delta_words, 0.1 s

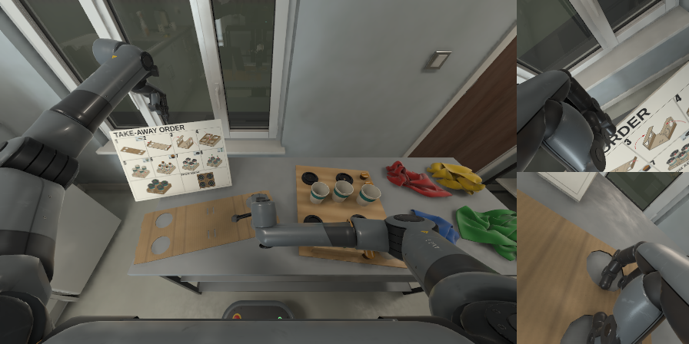R -7 653 349, -1 100 0, -4 0 100, 16, tips 17 23 108, 26 68 109, 6 45 64, -14 43 56. L -357 356 587, 8 96 -28, 5 -29 -96, 0, tips 23 -44 81, 24 -48 124, 6 -44 75, -13 -40 67. Base. Head 0 49. Camera 653, 0 75 66, 100 0 0

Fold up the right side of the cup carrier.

R down 1 tipaway 0 close 15t504516493i499485492m500500500r500500500 L right 11 up 3 near 28 tipaway 5 cw 7 tipright 4t500500500i500502500m500500500r500500500 B500500500 E500500
